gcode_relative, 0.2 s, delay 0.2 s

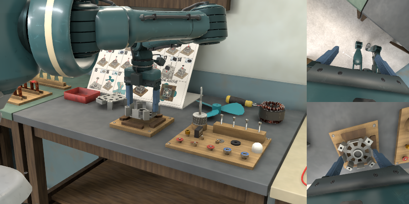R 465 -262 67, -1 -1 -100, -34 -94 1, 86. L 320 200 245, 0 0 -100, 0 -100 0, 110. Base. Camera -569 -489 435, 93 17 -32, 19 -98 1

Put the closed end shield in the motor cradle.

T1 G91 G1 X-0.1 Y0.0 Z-4.8 A0.0 B0.0 C0.0 S82.0
